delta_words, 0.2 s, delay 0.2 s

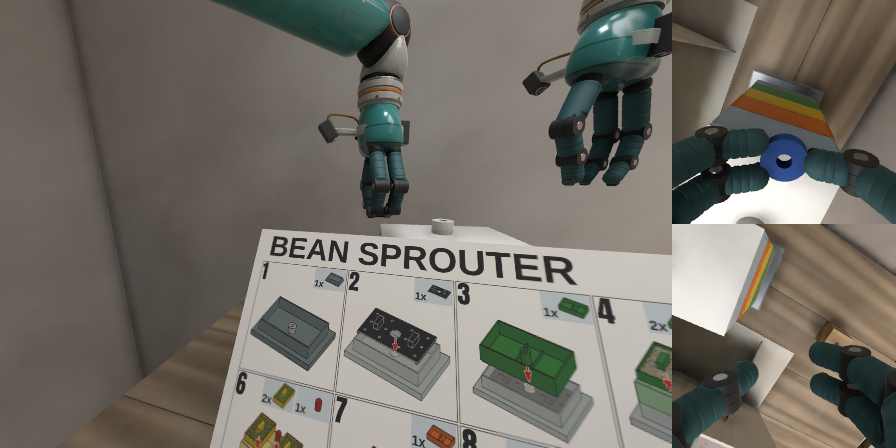R 286 -9 262, 0 100 0, 95 0 32, 33, tips 0 -26 145, 12 24 147, -12 25 147. L 59 54 326, 0 100 -3, -11 3 99, 19, tips 0 20 129, 12 -17 130, -12 -16 131. Base. Camera 313, 0 20 98, 100 0 0

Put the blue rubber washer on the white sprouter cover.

R right 0 close 1t500500500i500501500m500500500 L right 82 up 19 near 13 cw 1 close 15t500497499i500503499m500503499
